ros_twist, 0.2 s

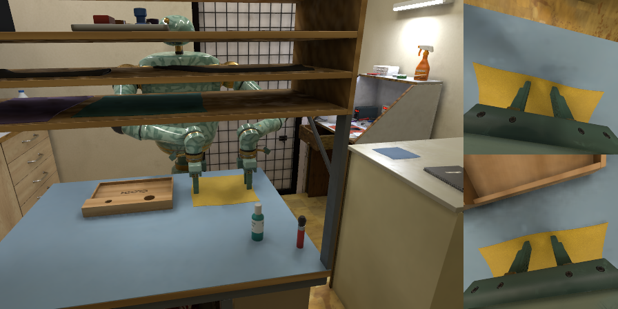R 444 20 13, 0 -1 -100, -100 4 0, 40. L 452 233 14, 0 1 -100, 100 -4 0, 40. Base. Camera 1502 -35 544, -92 18 -35, 19 98 -1

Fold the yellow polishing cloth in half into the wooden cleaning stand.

right_twist: {linear: {x: -0.003, y: -0.003, z: -0.002}, angular: {x: 0.04, y: 0.00, z: 0.00}}
right_gripper: {position: 0.040}
left_twist: {linear: {x: 0.001, y: 0.002, z: -0.001}, angular: {x: 0.00, y: 0.00, z: 0.00}}
left_gripper: {position: 0.040}
cmd_vel: {linear: {x: 0.000, y: 0.000}, angular: {z: 0.00}}
